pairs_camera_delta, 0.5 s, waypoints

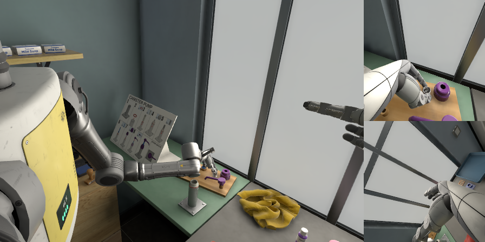R 275 -13 409, -29 -32 90, 87 31 39, 104, tips 9 -10 133, 25 112 135, 7 113 135, -11 113 131. L 165 241 1152, 54 77 33, -3 41 -91, 9, tips 15 -31 134, 17 -66 135, 7 -47 79, -11 -43 70. Base. Camera 1598, 4 -91 -41

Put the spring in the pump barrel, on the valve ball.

R: position x=+0 y=+0 z=+0 index index_x=+0 index_y=+0 index_z=+0 ring ring_x=+0 ring_y=+0 ring_z=+0 | L: position x=-14 y=-41 z=-41 rotation rx=-0.2 ry=+3.7 rz=+1.6 grip=-9 thumb thumb_x=+1 thumb_y=-11 thumb_z=-3 index index_x=+2 index_y=+10 index_z=-3 middle middle_x=+0 middle_y=+0 middle_z=-7 ring ring_x=+0 ring_y=+0 ring_z=-6 | base forward=+0 left=+0 turn_left=+0.0
